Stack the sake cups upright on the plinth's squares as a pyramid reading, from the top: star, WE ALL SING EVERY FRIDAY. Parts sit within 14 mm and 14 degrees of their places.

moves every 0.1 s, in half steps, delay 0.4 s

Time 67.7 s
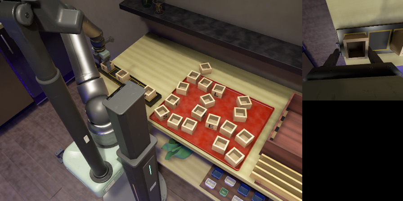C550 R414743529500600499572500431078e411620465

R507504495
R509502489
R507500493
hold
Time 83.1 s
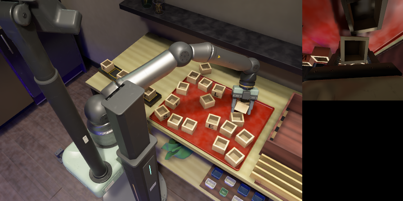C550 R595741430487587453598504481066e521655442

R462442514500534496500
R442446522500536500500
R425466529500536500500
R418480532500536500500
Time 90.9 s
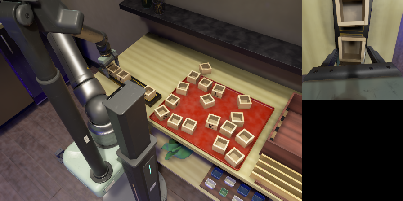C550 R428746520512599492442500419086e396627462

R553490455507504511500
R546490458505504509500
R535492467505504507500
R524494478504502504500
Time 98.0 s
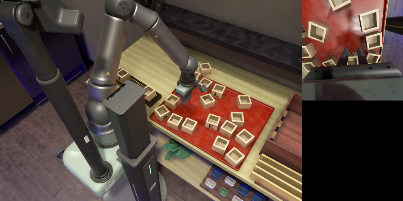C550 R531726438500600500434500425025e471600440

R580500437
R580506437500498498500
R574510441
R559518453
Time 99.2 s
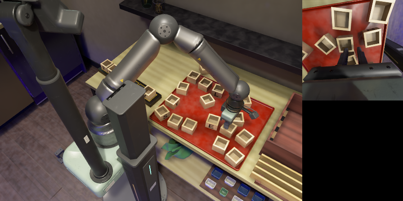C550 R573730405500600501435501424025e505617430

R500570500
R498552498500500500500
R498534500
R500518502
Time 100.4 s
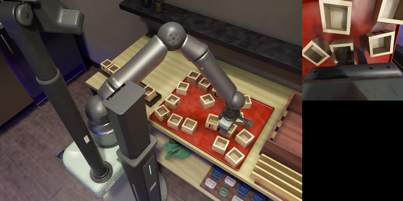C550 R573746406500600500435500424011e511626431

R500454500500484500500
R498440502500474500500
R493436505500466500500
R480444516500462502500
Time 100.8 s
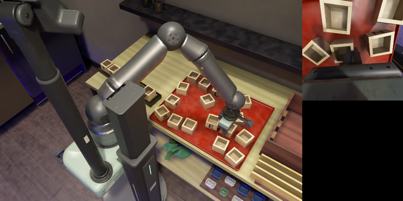C550 R573745406500600500437500423006e511625431

R467454527500462502500
R458466536500464500500
R452476540500464500500
R450484541500462500500
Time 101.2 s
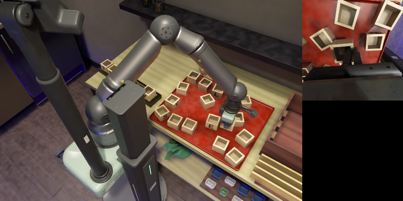C550 R571732407500600500455500411006e505618429

R450490541500462500500
R450494543500464500500
R450496543500464500500
R448496541500462502500
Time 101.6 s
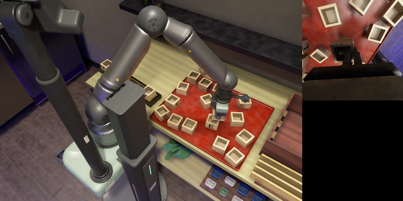C550 R562725415500600500482500402006e495608429

R450498543500462502500
R450500543500464500500
R448500543500464500500
R448498543500464500500
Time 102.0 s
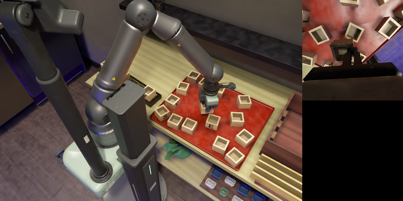C550 R550724424501600500511500401006e487602429

R450500543500462500500
R448500541500462502500
R450498541500464502500
R450498543500464500500
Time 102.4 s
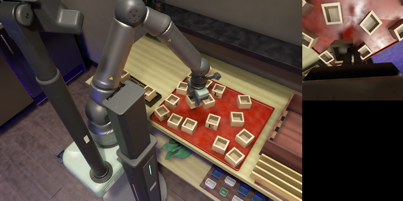C550 R539724434501600500539499408006e479598429

R448500543502462500500
R448500541502462500500
R450500543500464500500
R450498543500464500500
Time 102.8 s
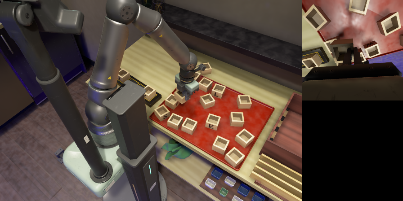C550 R527723443500600499564499423006e472595428

R448498543500464500500
R448500541500462500500
R450500543500462500500
R450498543500464502500
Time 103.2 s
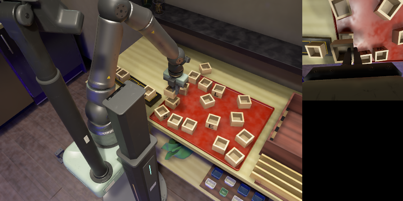C550 R516723453501600500583499445006e467593428

R448498541500464502500
R448500541500464500500
R450500543502462500500
R450500543502462500500
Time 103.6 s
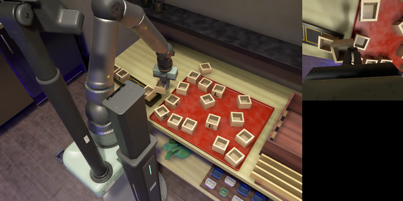C550 R504723463501600500596499471006e462592429

R450500543500464500500
R448498543500464500500
R450498541500464500500
R450500541500464500500
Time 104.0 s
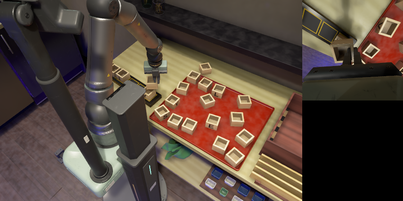C550 R493723472500600501600500500006e458592430

R448502543500462500500
R448502543500462500500e496506516
R448502543500464502500
R450506541500464502500
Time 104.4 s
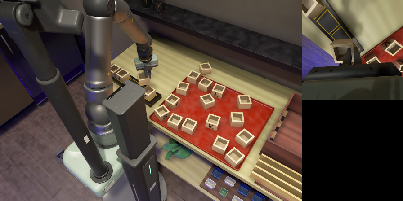C550 R481723482501600500596499528006e455592433

R450510541502464500500
R458518536502466500500
R467524527500470500500
R482516516500484500500
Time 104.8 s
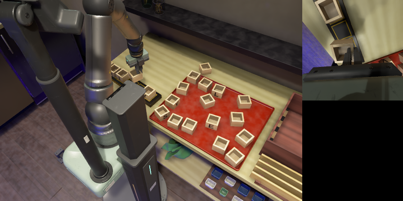C550 R470724492500600500584500554006e453594437

hold
hold
hold
R502526498
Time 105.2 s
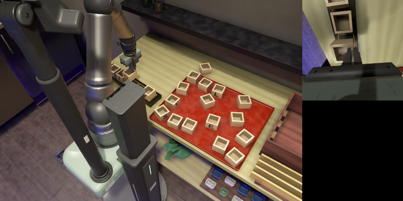C550 R461728499500600500569500573006e452597443

R504552496498500500500
R502554498
R500540498
R500528498
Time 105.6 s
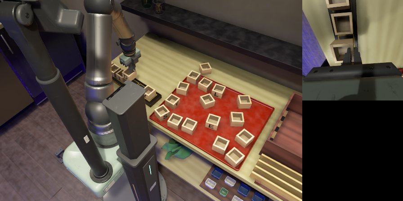C550 R461728499500600501569499573006e452597444

R500520500
R500510500
R500504500500500500518
hold
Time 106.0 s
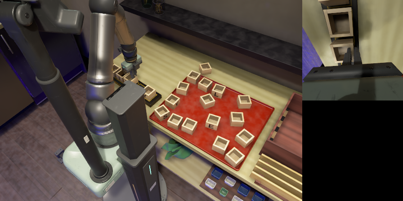C550 R461739498500600500569500573006e453603451

hold
hold
hold
hold
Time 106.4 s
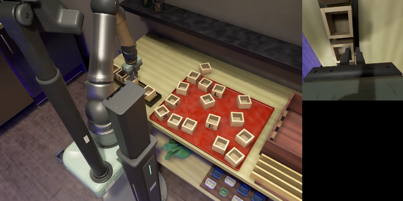C550 R461741498500600500569500573024e454604453

R500472500
R504446496
R522436476500508500500
R544440456498518498500
R562456438498524498500
R573478427496528498540
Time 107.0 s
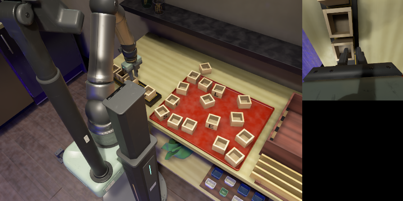C550 R461737498500600500569500573024e454603452

R578492423496532498540
R576496425496532498539
R576498423496532498500
R578500423496532498500
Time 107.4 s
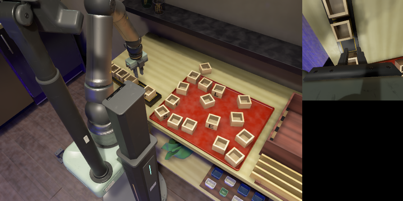C550 R472726487501600499578500562024e454595438

R576500423496530500500
R578500423496530500500
R578502421496530498500
R576502423494532497500
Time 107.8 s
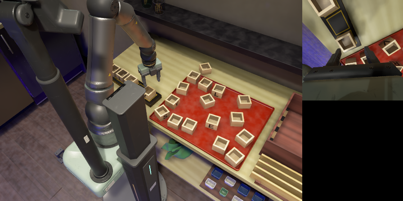C550 R489725470502600496591500541067e458592431

R576500425494532499500
R576500423496530500500
R576500423496530500500
R576500423496532500500
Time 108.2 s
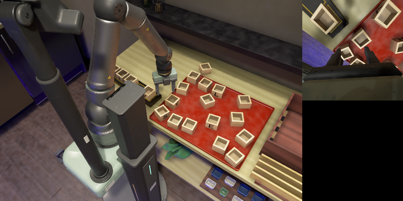C550 R507725453501600493598500518067e464592427

R578500423496532500500
R576500423496530500500
R576500425496530500500
R576500425496532502500
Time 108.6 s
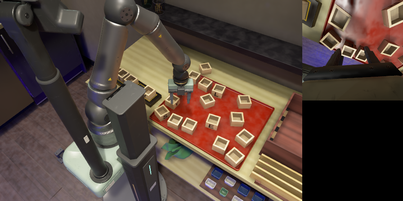C550 R524725435499599490600501494067e472594425

R576502423496530502500
R576502423496530500500
R574500425496530500500
R574500423496532502500e558538478
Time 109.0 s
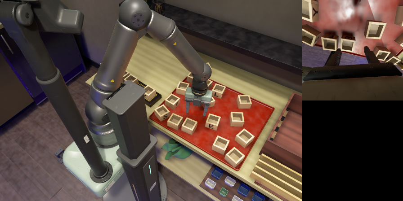C550 R541725418496599488595500470067e483598423

R576502423496532502500e561542474
R576504425496530502500
R571508429498530502500
R567512430498528502500
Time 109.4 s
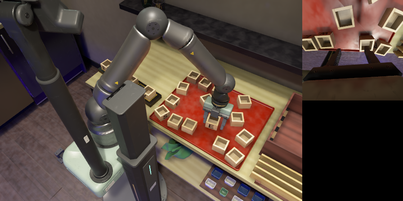C550 R557725401491599486585500448067e495605420

R554520445498524502500
R536524465498518500500
R518516484
R505506494
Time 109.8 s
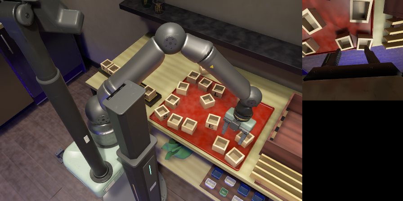C550 R574727384486598487570501429067e509615414

hold
R500500502500500500500
hold
R500504500
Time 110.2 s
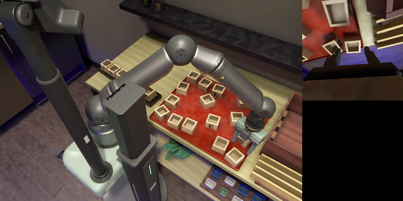C550 R581730377484598487563500422067e518625410

R494534495
R491562491498502500500
R491566491
R493550493
R494532495
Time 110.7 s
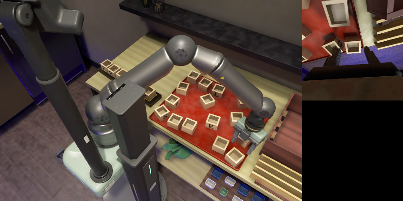C550 R580732377484598487563500422067e518625410

R496518498
hold
hold
R500500500500500500484
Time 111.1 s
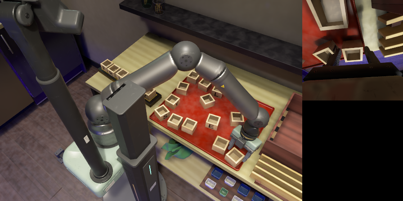C550 R578744375484598487562500421067e522631410

hold
hold
hold
R500496500
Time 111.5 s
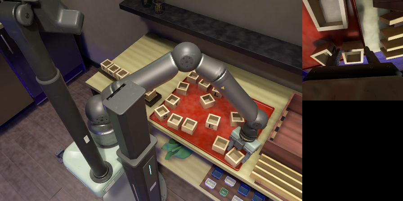C550 R578746375484598487562499421067e522632409

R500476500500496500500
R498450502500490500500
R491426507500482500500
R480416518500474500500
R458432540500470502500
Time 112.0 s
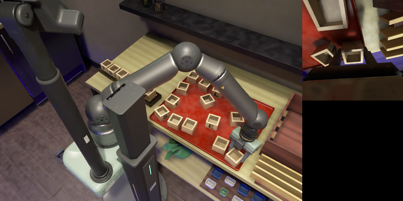C550 R578745375484598487562500422057e522631409

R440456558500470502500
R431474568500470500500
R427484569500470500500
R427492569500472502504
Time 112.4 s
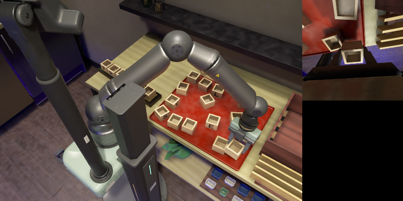C550 R575729378487598484574499433057e515621411

R427498571500472502500
R427498571500470500500
R427498571500470500500
R427500571500470502500
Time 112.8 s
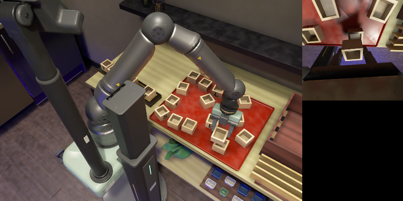C550 R559724393491598482588499452057e500607417

R427500571500470502500
R429498571500472500500
R427498571500472500500
R427498571500470502500
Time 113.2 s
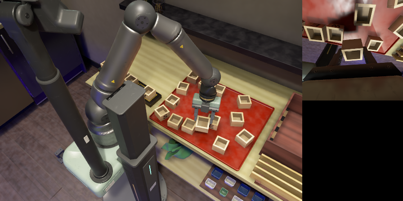C550 R543723409495598480596499473057e487599422

R429498571502470502500
R429500571502470500500
R427500571500470500500
R427498573500470500500
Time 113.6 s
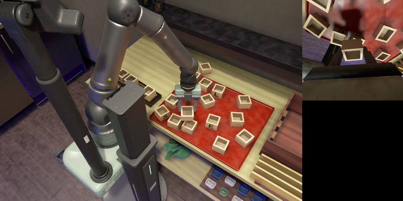C550 R526723426500598479600499496057e474595425

R427498571500472500500
R427498571500472500500
R429500571500470502500
R429500573500470502500
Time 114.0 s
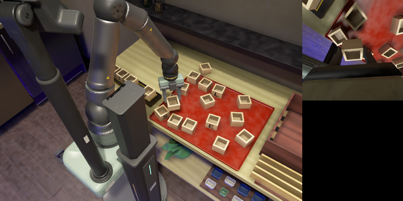C550 R510723442505598479598500519057e464592426

R427500573502470500500
R427500573502470500500
R429502571500472502500
R431506570500472502500
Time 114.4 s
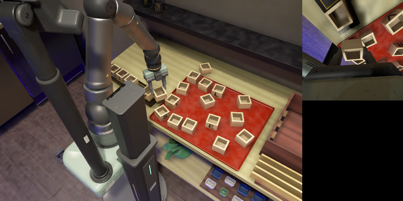C550 R494723458509598481591500541057e456591429

R433512566500472500500
R449520551500478500500
R464524535500484500500
R482514516502490500500
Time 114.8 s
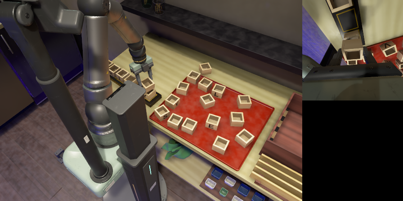C550 R478723474513598483580500561057e450592434

hold
hold
hold
R500508500493502493490
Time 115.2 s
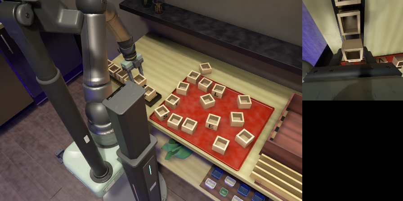C550 R467727484516598485569500572057e446596442

R500514500487502489500e489518533
R498520502485500487500e486522537
R502522498487500487500
R500526498
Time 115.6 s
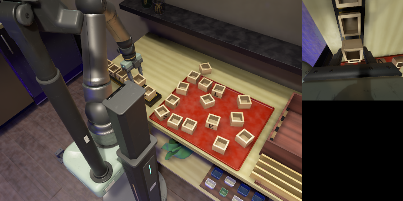C550 R467727484516598485569500573057e446596442

R500530500498498498500
R500528500
R500522500
R500518498
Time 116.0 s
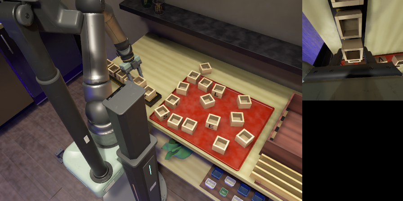C550 R467732484525594476569500572056e443600450

R500516500
R500510500
R500504500500500500517
hold
